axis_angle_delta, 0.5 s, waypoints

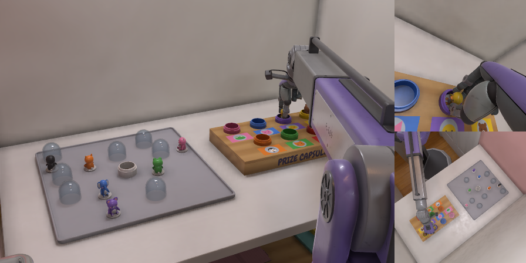R 441 -770 74, 0 0 -100, 47 -88 0, 15, tips 15 29 123, 24 61 123, 6 58 123, -8 29 69, -17 31 61. Base. Camera 60 447 605, 44 -78 -43, -87 -49 0

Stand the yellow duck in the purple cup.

position: 0.0 0.0 0.4; rotation: 0.05 -0.01 -1.00 2.4; gripper: 2.8; thumb: 0.0 -0.6 -0.1; index: 0.0 0.8 0.0; middle: 0.0 1.0 0.0; ring: 0.0 0.1 0.2; little: 0.0 0.0 0.2
base: 0.0 0.0 0.0
